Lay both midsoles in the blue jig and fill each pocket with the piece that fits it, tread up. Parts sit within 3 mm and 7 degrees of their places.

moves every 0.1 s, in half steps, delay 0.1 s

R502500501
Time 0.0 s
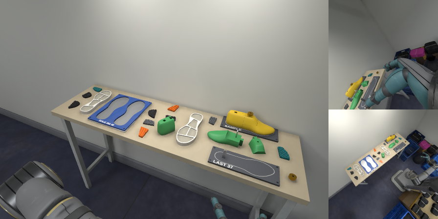C534 R537593302522520596594522474080t513490603i518589604m503590605e436582307

hold
R509500504498500500500
R521500509496502499500
R537500517494504500500e508494483
R554500525491506498500e510490475
R569498536489508497500e516488465
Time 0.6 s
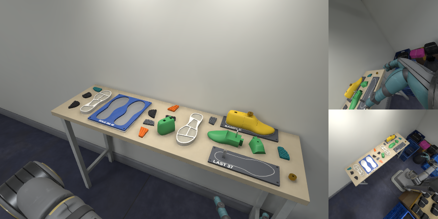C534 R540593303523522595594521472080t513490603i518589604m503590605e437581305

R583496549486508493500e521484462
R593492563482510488500e528484458
R597482558476514477500e528484458
R598466543465520461500e526488456
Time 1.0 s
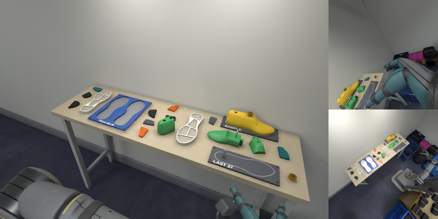C534 R550593309527527593593517468080t513490603i518589604m503590605e439579301

R595452525456526449500e524490457
R590444512449532445500e524492457
R586440507444538444500e528492458
R578438505441544449500e531490459
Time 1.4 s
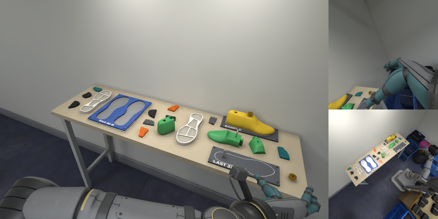C534 R567587314547538580588484456080t513490603i518589604m503590605e445577293

R569438505439550454500e536490462
R555442504437554463500e540490463
R538448505437558473500e543492466
R519456503438562483500e546492472
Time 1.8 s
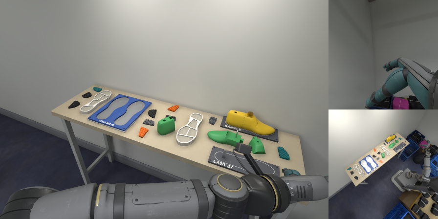C534 R578579314570545555571453448080t513490603i518589604m503590605e449575289

R500468502439564495500e548492479
R482480503437566506500e548492488
R469486491432568517500e550490502
R457490540436556531500e558486524
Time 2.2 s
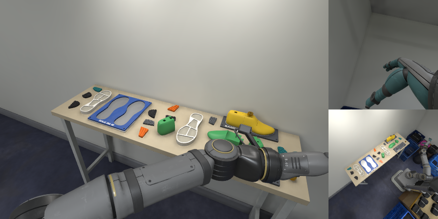C534 R580573313585551514550431448080t513490603i518589604m503590605e456574285

R425498666453514543500
R372518797476466558500
R306540876489428569500
R241560874491410577500
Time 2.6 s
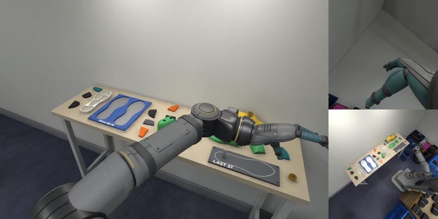C534 R570573329574565485556427460080t513490603i518589604m503590605e465572290

R191570825486402580500
R166572760479400578500
R163566690473402573500
R184556627471408565500
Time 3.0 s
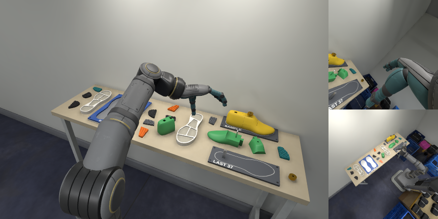C534 R521584387539592509592461506080t513490603i518589604m503590605e470572304

R218542577471418555500
R268530539474432544500
R325520516480448534500
R386512505485464522500
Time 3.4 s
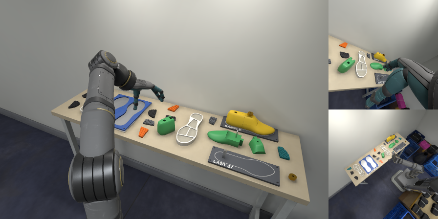C534 R481591400511599505589488545080t513490603i518589604m503590605e468573310

R438506501493480514500
hold
hold
hold
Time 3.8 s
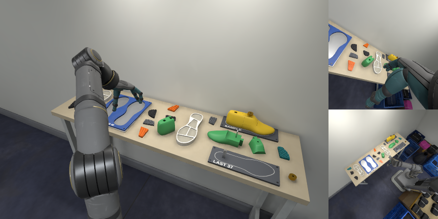C534 R466593400501600500581500559080t513490603i518589604m503590605e467573312

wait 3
R504498501
R506498500
hold
hold
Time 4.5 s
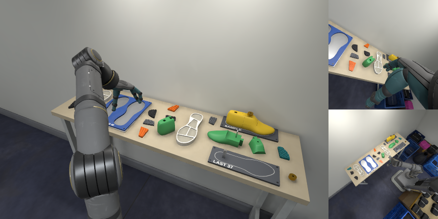C534 R466593400500600500581500559080t513490603i518589604m503590605e467573312

hold
hold
R502496500
R502488500e500490502
R502472500e500474502
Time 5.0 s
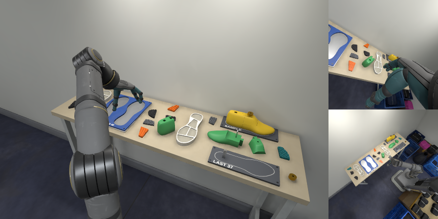C534 R466593400500600500581500559080t513490603i518589604m503590605e467573312

R502456501e500458502
R502440501e499448504
R500432502e500444506
R502432500e499442504
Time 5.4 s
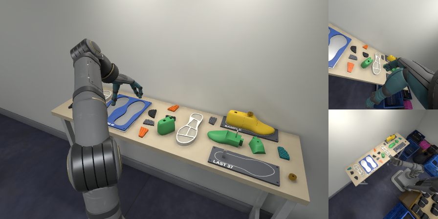C534 R466584400500600500581500559080t513490603i518589604m503590605e468566312

R502438500e500442502
R502442500e500442500
R502444500e500442500
R502444501e500442500
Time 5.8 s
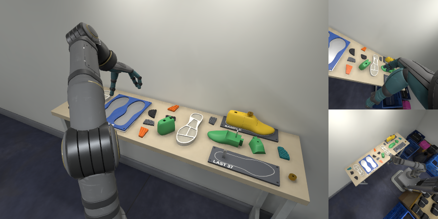C534 R466576400500600500581500559080t513490603i518589604m503590605e468559313

R502442501e500442500
R502442501e500442500
R502440500e500442500
R502444500e500442500
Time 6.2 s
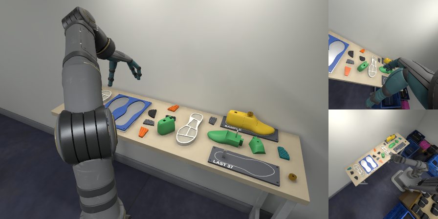C534 R466566400500600500581500559080t513490603i518589604m503590605e468548313

R502450500e499442496
R502464500e500450494
hold
hold
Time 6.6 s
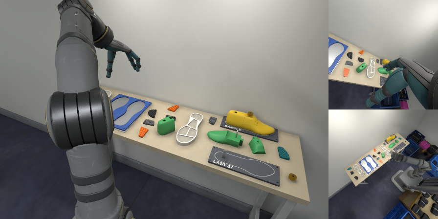C534 R466560400500600500581500559080t513490603i518589604m503590605e467542312

hold
hold
hold
B502504500
B506511500
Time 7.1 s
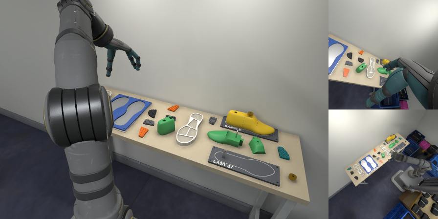C534 R466559400500600500581500559080t513490603i518589604m503590605e467540312

B511520499
B516529499
B521537498
B525544498
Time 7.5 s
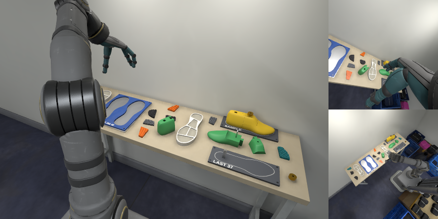C534 R459559410500600500581500559080t513490603i518589604m503590605e460540321

B528551498
B531556498
B534561498
B536564498
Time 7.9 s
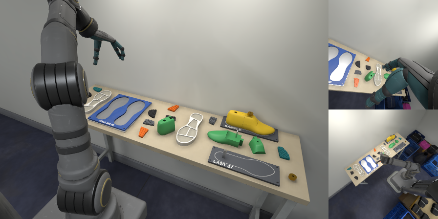C534 R445559429500600500581500558080t513490603i518589604m503590605e446540341

B537566498
B537566497
B536565497
B535563497
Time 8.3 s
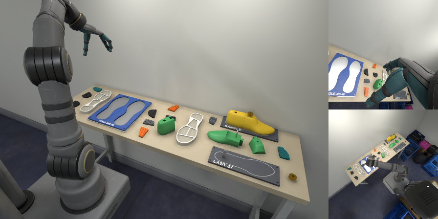C534 R428560454500600500582500557080t513490603i518589604m503590605e428540365

B533560498
B531556498
B528550498
B524543498
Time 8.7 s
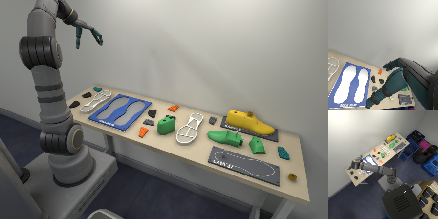C534 R413560475500600500582500557080t513490603i518589604m503590605e413540386

B520535499
B515527499
B511519499
B505510499
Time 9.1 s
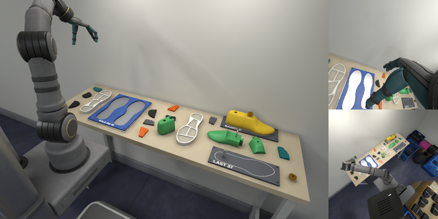C534 R406560486500600500582500557080t513490603i518589604m503590605e406540397

hold
hold
hold
hold
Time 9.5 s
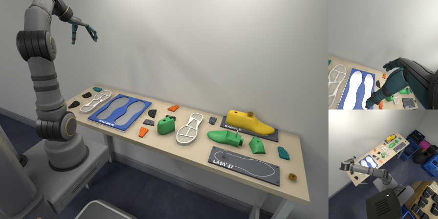C534 R406559486500600500582500557080t513490603i518589604m503590605e405540398

hold
hold
R502524500t500501500i500499500m500499500
R502552501t500503501i500498501
R502588501500502502500t500510503i500494502m500496501
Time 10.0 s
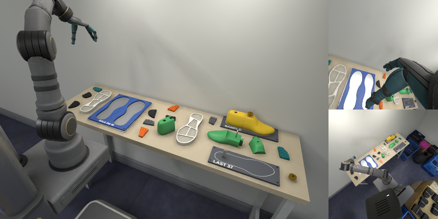C534 R406560486500600500582500557080t513490603i518589604m503590605e405540398

R501612504502506501500t500500501i500500501m500499500
R500630508505512505500
R497638513510518506500
R493640522515530509500
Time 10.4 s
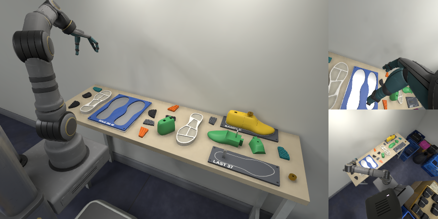C534 R405575487500600501584500555080t513493604i518586605m503588605e405539394

R490634532521542511500
R483616539528554511500
R481594546534564512500
R478574549537568509500
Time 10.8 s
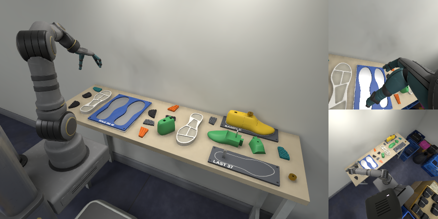C534 R404596491496599511593500538080t513491604i518586605m503588605e405540399

R476562552539570507500
R476562552540570502500
R476572552539570500500
R477594547536564497500
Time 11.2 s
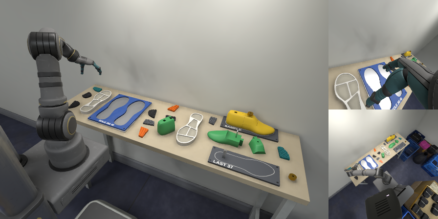C534 R400608501501594533600499498080t513491604i518586605m503588605e403546415

R480614542532556496500
R485632531525542494500
R489640521517530496500
R495640512512520497500
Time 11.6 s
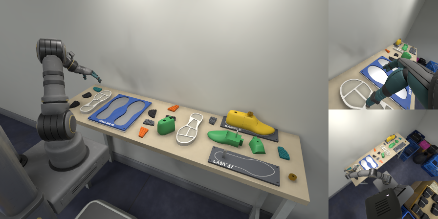C534 R397622507514588545596500471080t513491604i518586605m503588605e398554426

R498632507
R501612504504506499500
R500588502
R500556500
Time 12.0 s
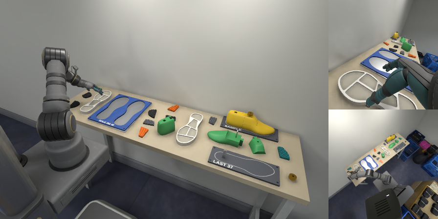C534 R396645509520586548593500462080t513491604i518586605m503588605e394566436

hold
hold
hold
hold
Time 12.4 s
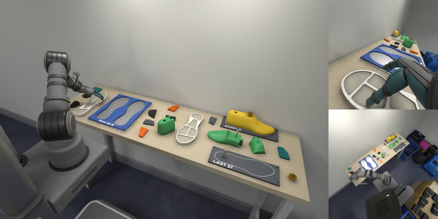C534 R396650509520585548593500462080t513491604i518586605m503588605e394568437

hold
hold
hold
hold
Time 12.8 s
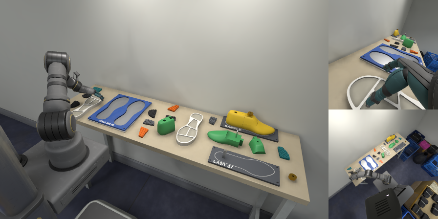C534 R396650509520586548593500462080t513491604i518586605m503588605e394568437

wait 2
R494488491489500505500
R485480481478500510500
R475476467461500516500
R466482457448500522500
R463490452441500526500
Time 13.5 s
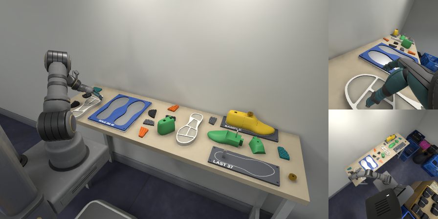C534 R394648507517590540593500462080t513491604i518586605m503588605e395567437

R462500450439500526500
R469510459448498522500
R475516467461498516500
R484516479476498510500
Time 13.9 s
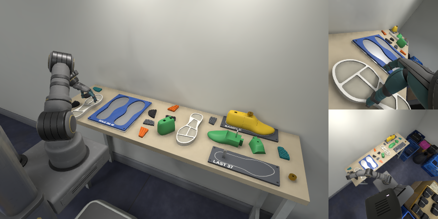C534 R387648498503600508593500463080t513491604i518586605m503588605e397571440

R493508489487500505500
hold
hold
hold
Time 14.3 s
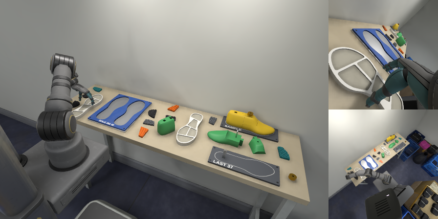C534 R386650496500600500593500463080t513491604i518586605m503588605e397572440

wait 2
R504520499
R506536499
R506544499500502500500e492518508
R504534499
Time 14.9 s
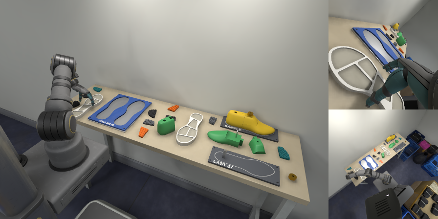C534 R386653496500600500593500463080t513491604i518586605m503588605e397574441

R502520500
hold
hold
hold
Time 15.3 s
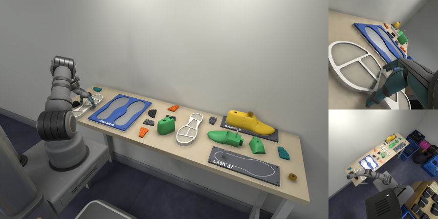C534 R386656496500600500593500462080t513491604i518586605m503588605e396575442

hold
R502500500t500505501i500496500m500495500
Rt500510501i500490500m500489500
Rt500513501m500488500
R502500500t500511500i500494499m500488500
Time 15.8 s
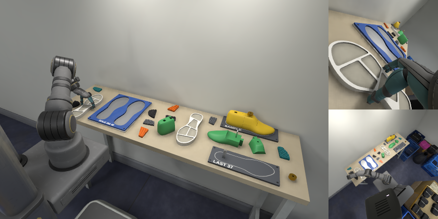C534 R386657496500600500593500462069t513498605i518578607m503581605e396575442

Ri500493499m500488500
Rt500499500i500499500m500499500
Rt500508501i500494501m500500499
Rt500518500i500491500m500499499
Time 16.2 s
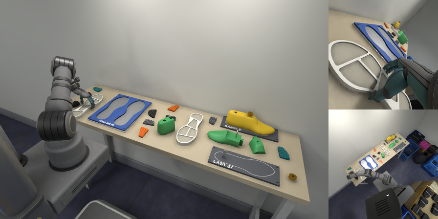C534 R386657496500600500593500462061t513500605i518576605m503573605e396575442

Rt501520499i500489500m500496499
Ri500487500m500494500
R502496500t501518499i499486500m500493500
R504476499
R508454498
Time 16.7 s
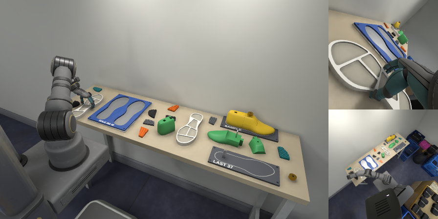C534 R386657496500600500593500462058t512504605i518575606m503573605e396575442

R529430493
R554420486
R585428478502502500500
R610444472
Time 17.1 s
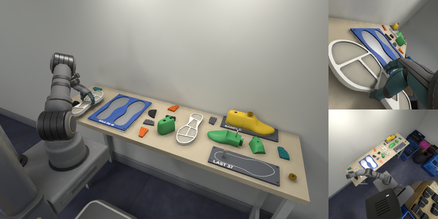C534 R390647495500600500593500462058t512504605i517575606m503573605e400567438

R626462468501504498500
R634476466
R636486465501504498500
R638492465
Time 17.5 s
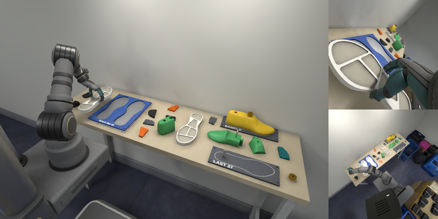C534 R406641491500600501592500461058t512504605i517575606m503573605e407560432

R638496467504502499500
R640498466504502499500
R638504467504504499500
R636508465
